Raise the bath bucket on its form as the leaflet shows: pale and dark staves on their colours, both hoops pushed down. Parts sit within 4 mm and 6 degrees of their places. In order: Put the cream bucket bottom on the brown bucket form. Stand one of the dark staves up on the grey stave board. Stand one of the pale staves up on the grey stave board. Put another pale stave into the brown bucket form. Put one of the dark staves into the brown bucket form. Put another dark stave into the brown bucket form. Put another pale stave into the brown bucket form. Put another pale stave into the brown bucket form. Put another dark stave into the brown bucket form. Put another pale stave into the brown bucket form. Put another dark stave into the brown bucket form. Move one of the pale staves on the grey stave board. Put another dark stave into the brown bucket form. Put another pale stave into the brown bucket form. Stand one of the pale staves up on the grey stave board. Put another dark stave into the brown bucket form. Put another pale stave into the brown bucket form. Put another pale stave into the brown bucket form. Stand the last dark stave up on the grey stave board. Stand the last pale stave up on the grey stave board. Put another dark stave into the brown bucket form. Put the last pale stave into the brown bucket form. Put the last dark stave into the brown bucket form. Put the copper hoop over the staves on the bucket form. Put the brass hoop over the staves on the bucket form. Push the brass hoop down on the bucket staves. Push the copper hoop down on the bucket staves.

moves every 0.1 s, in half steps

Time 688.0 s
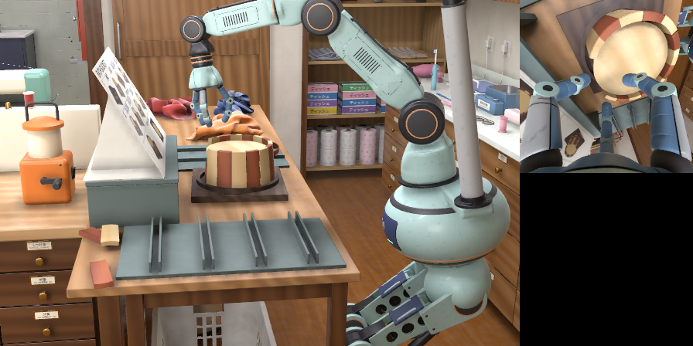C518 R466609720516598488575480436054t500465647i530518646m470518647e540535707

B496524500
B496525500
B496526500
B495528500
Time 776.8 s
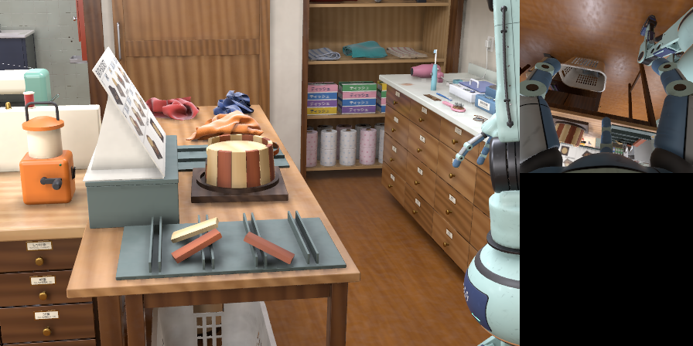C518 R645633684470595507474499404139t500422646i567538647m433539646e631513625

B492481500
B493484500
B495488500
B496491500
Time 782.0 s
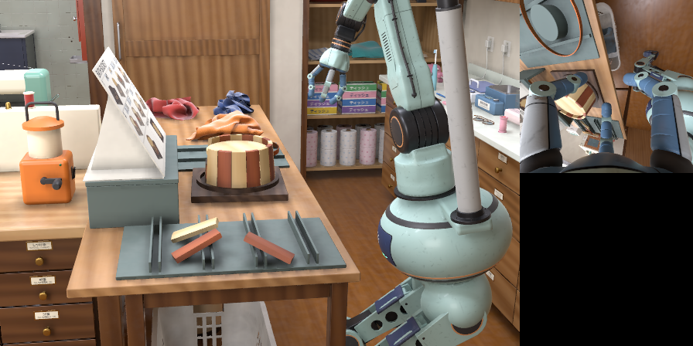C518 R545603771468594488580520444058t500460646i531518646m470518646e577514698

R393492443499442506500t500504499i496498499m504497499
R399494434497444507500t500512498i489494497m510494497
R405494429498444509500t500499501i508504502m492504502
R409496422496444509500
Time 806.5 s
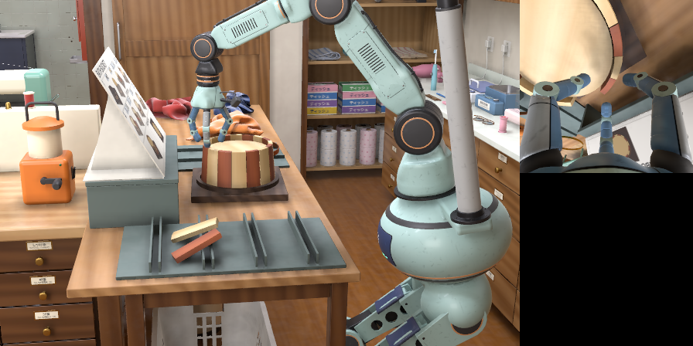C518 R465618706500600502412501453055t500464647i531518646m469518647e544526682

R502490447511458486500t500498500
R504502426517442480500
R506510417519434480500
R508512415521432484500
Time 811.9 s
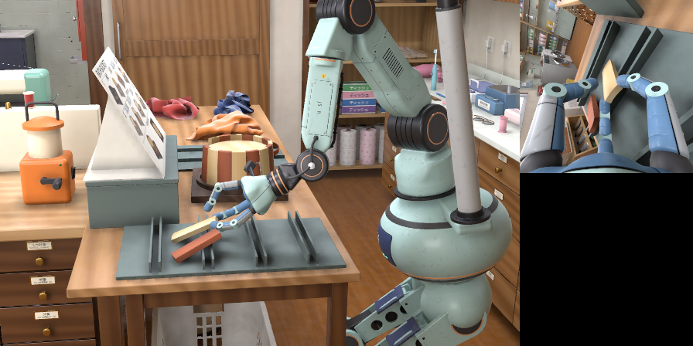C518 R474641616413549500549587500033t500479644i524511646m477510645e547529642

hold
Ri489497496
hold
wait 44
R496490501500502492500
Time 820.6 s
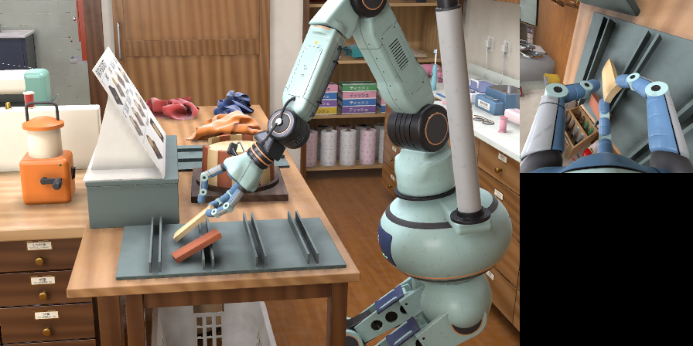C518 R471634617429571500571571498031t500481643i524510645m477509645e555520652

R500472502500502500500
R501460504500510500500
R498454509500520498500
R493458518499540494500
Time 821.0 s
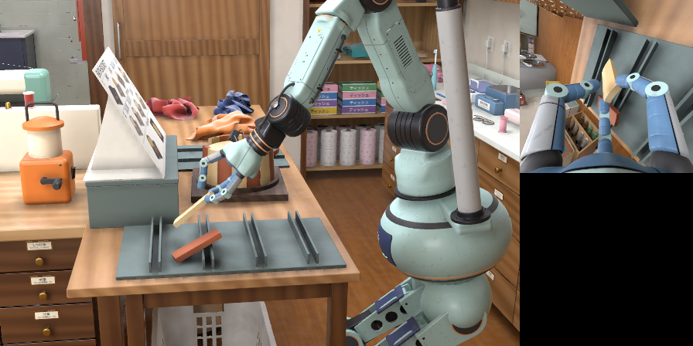C518 R470625618430571507571570490031t500481643i524510645m477509645e559518654

R493464526498558490500
R493468528498566488500
R492468530496568491500
R492468530494570491500
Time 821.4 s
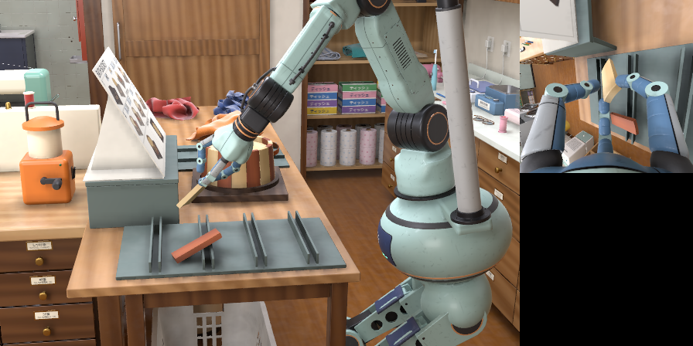C518 R469618625446577535562564455031t500481643i524510645m477509645e557519651

R492468530494568491500
R490468531495568493500
R490468533495568495500
R490468533493568495500
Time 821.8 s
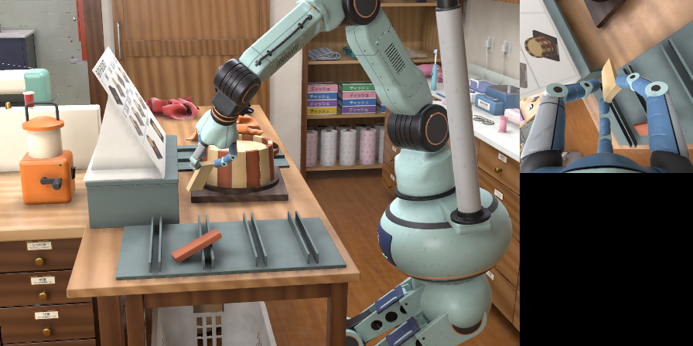C518 R468611632473581552535558427031t500481643i524510645m477509645e550524648

R488466535491568496500
R488468535491566498500
R490468534491568498500
R490468534492568500500
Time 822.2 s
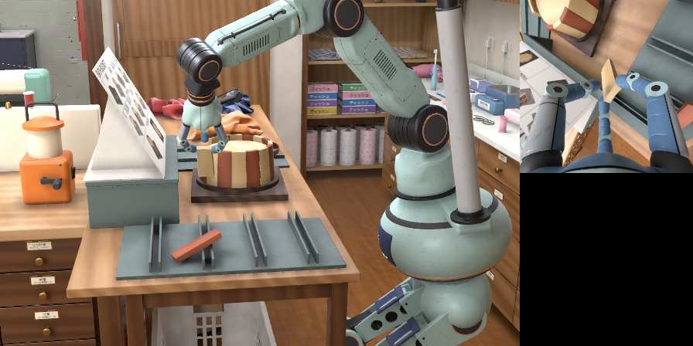C518 R467604639502585552495552415031t500481643i524510645m477509645e541531647

R490468534492566502500
R491470536490568502500
R491474538490568502500
R490486543493566503500
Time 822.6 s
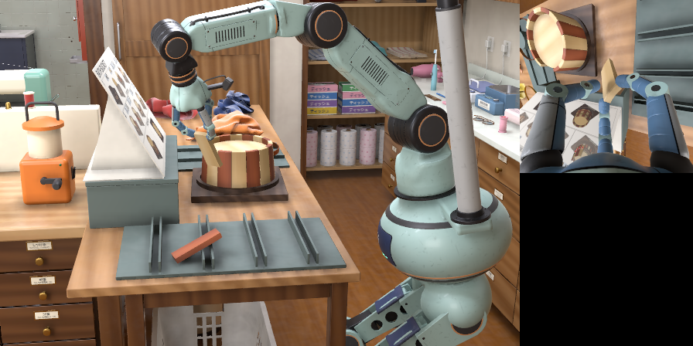C518 R465598647524589539452546425031t500481643i524510645m477509645e533537651

R489496547493566505500
R489504549493566507500
R491504549493566507500
R491504549495568507500
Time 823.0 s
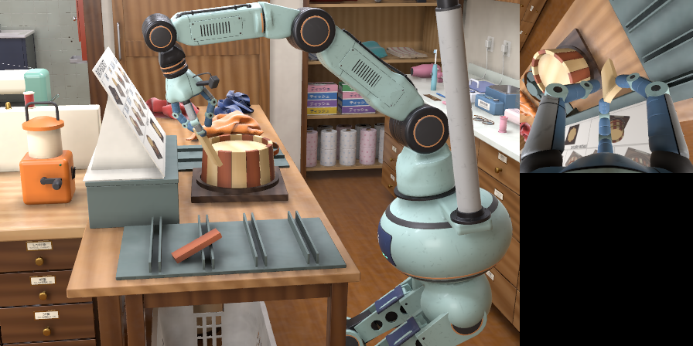C518 R464598657534592520419540456031t500481643i524510645m477509645e528540659

R491506549495568507500
R491506549496566509500
R492504551498566511500
R491504549500566510500
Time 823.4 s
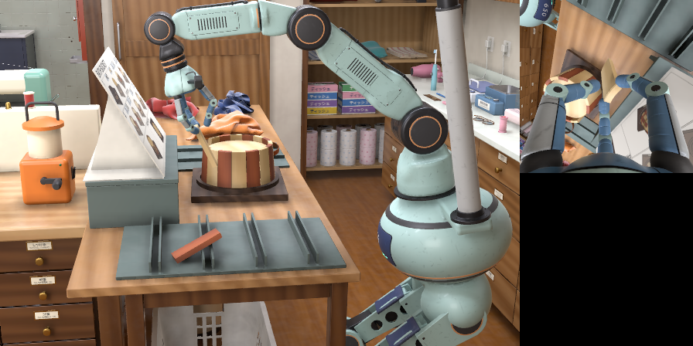C518 R462600667533594500406533501031t500481643i524510645m477509645e528540668

R493504548500568510500
R493504546502566510500
R493504548504566509500
R493504548504566509500
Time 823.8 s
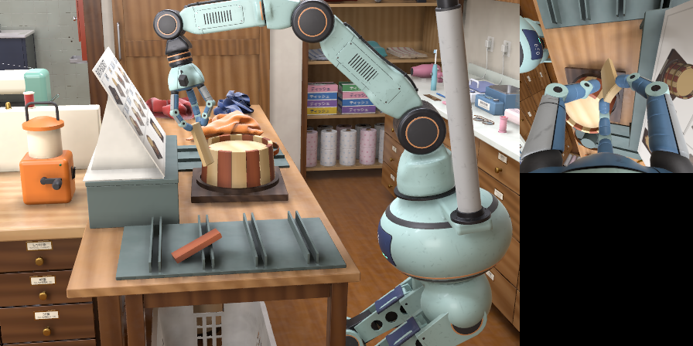C518 R460601677524596488416526548031t500481643i524510645m477509645e531536675

R493504546503568507500
R493504546505566507500
R493506546507566507500
R493504546509568506500
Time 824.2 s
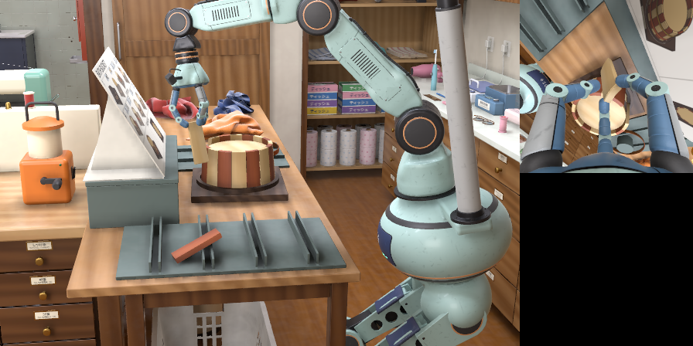C518 R458602687511598483449520584031t500481643i524510645m477509645e535532680

R493504546509568504500
R492504544509566504500
R492504544511566502500
R494504544510566500500
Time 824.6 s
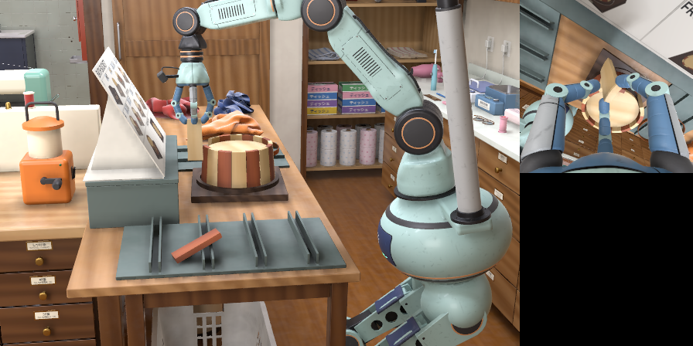C518 R456603697502599487496513599031t500481643i524510645m477509645e538530683

R492506544510566500500
R490506545510568500500
R490506545510568498500
R492504544509566496500
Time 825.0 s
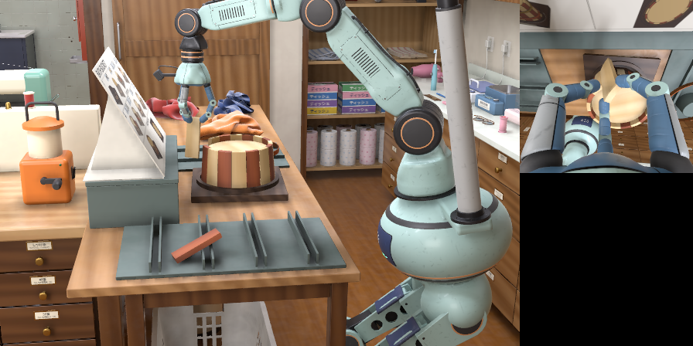C518 R454604707499600494545506589031t500481643i524510645m477509645e538531685

R492504544509568496500
R491510538507568495500
R494518530507566493500
R495530517507566493500
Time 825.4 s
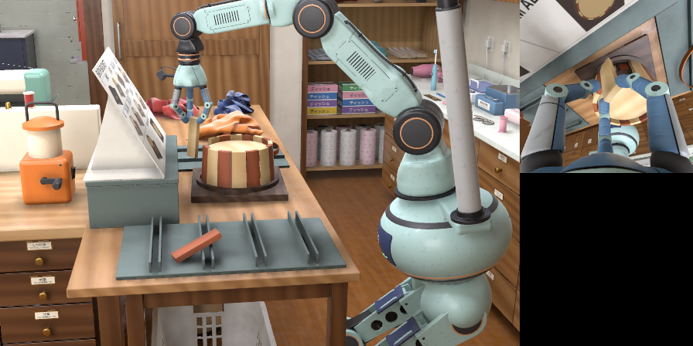C518 R453607714503600500583498556031t500481643i524510645m477509645e534535688

R497540505505566493500
R498544500504564491500
R500542500502558491500
R502536500501544494500
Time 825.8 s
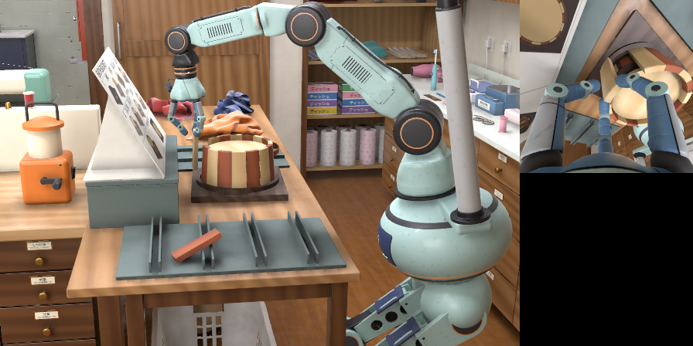C518 R453616715509600500599491514031t500481643i524510645m477509645e530540689

R502524500502526498500
R504516499
R504508499500502500500
hold
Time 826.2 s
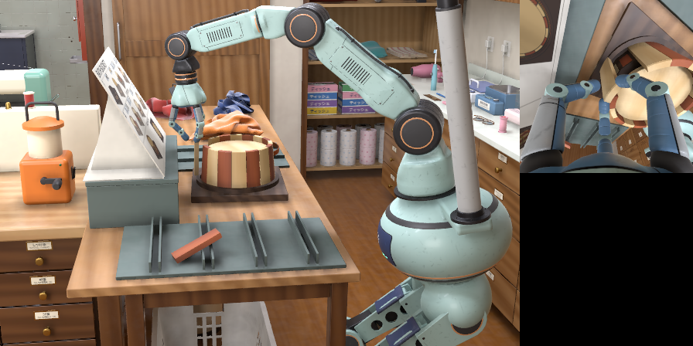C518 R454619715509600499599491507031t500481643i524510645m477509645e529540689

hold
hold
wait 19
R500502500
R504504499499500496500
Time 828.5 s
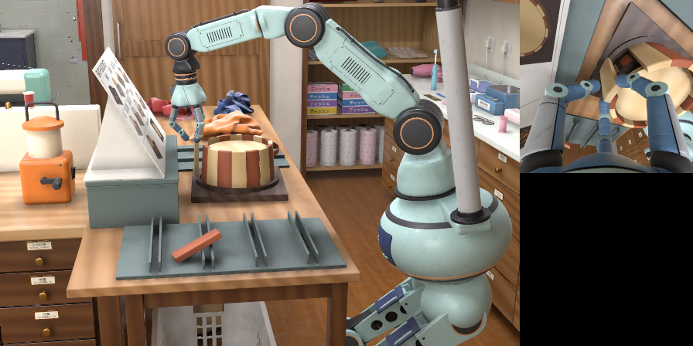C518 R454619715510600499599490507031t500481643i524510645m477509645e529540689

R506504501501500494500
R508506500501500494500
R508506500501500494500
R508506500501498494500
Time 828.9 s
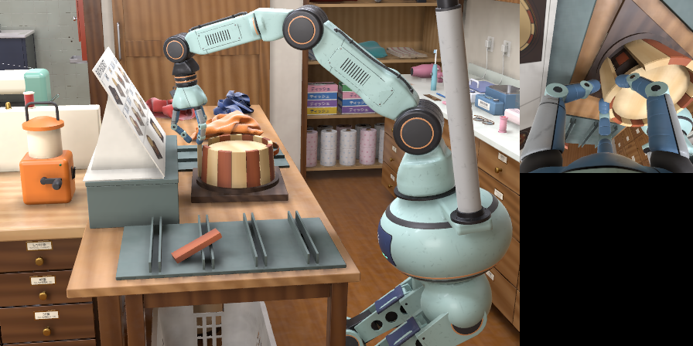C518 R455621715514599500599486507031t500481643i524510645m477509645e528542689

R506506501501498494500
R506508501
R504508501
R502508500
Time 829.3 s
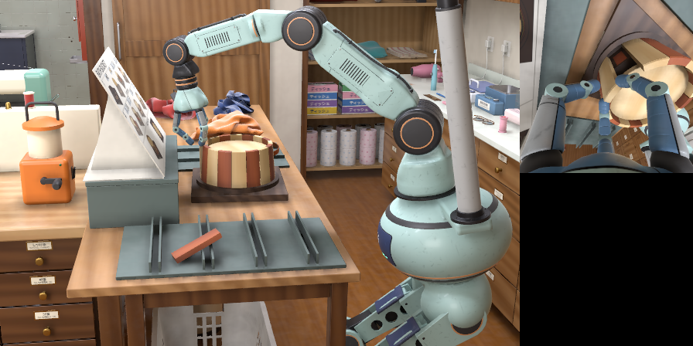C518 R457622715517599500598483508031t500481643i524510645m477509645e528542689

R500508500
R500510500
R500510500
R500508500
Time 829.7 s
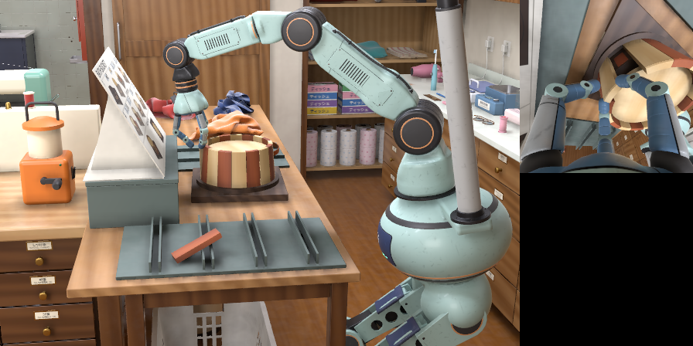C518 R457624715517599500598483508030t500481643i524510645m477509645e527543689

R500506500
R500506500
R500508500
R500508500
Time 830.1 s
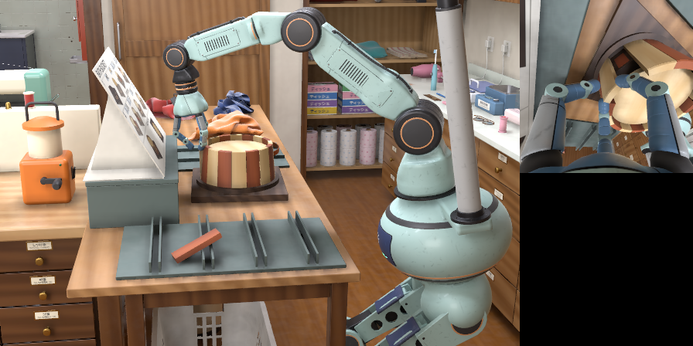C518 R457625715517599500598483508030t500481643i524510645m477508645e527543689

R500500500
R500498500
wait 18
Ri490498497m510498497
Rt500496501i494500499m506500499
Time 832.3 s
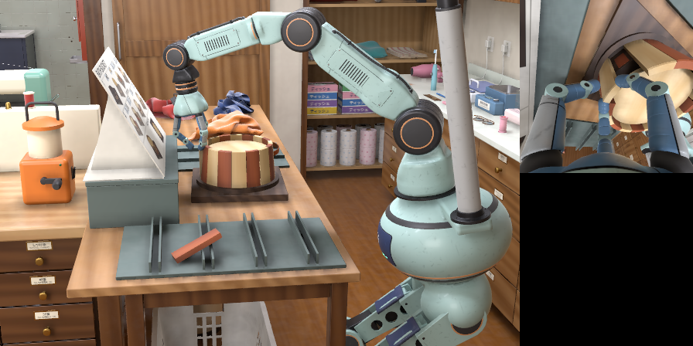C518 R457625715517599500598483508030t500481643i524509645m477508645e527543689

R502500500t500489503i501504501m498505501
Rt500485503i506507501m493508501
Rt500488502i506508501m492508501
Ri506506501m493509502
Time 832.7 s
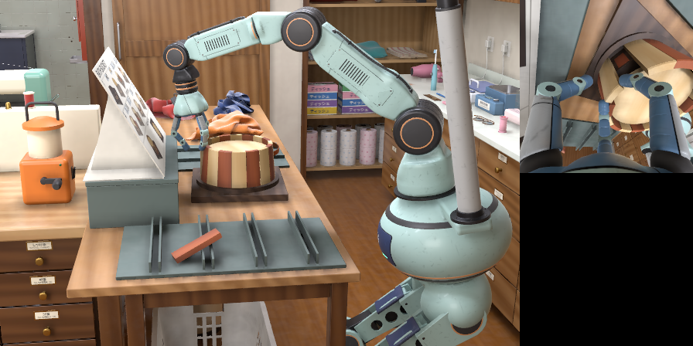C518 R457625715517599500598484508047t500467646i528515646m472511645e527543689

Ri503502500m494509501
Ri501500500m496509501
Rm496509501
Rm498509502
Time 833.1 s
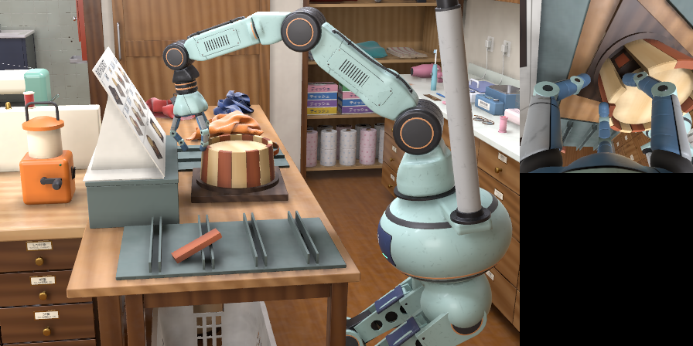C518 R456625715516599500598484507054t500465647i531518647m468513646e527543689

Rm498510502
Rm499510502
R504500501m500510501
R504496501m500511501
R504492501m501511501
R504478501m501512501
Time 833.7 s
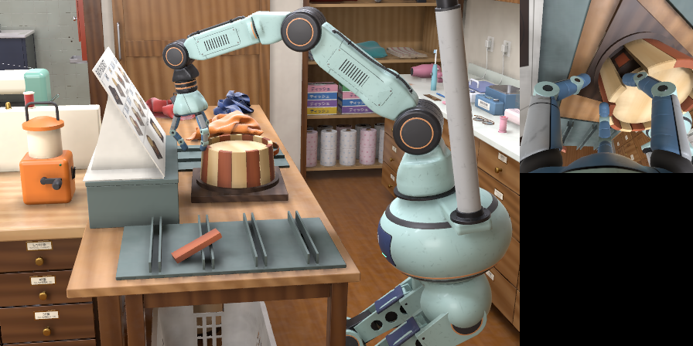C518 R456624715516599500598484507055t500465647i531518647m467515647e528542689

R504464501m502512500
R504454501m503512500
R502448502m503504499
R500450500m501494499
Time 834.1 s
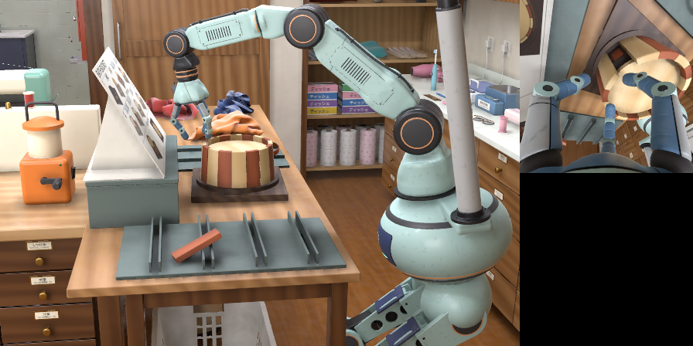C518 R457615715516599500598484508058t500465647i531517647m470526647e529541689

R500456500m500492499
R500474500m500494500
R500492500m500497500
hold
